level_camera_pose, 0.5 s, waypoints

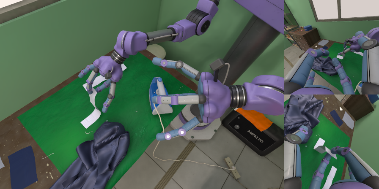R -184 615 394, -59 68 -44, -60 -1 80, 195, tips 0 -110 179, 9 0 178, 0 109 179, -10 0 178. L 76 398 235, -94 31 11, -9 -55 83, 195, tips 0 110 179, 25 0 179, 0 -110 179, -15 0 179. Camera 810, 5 85 53, 100 -6 0
R454654348441568456440499580195t500500500i500500500m500500500r500500500 L519600309406531511491445583195t500500500i500500500m500500500r500500500

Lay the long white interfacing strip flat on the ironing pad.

R463669360444569454435498576195i496500498r504500498 L519600309406531510491446583195
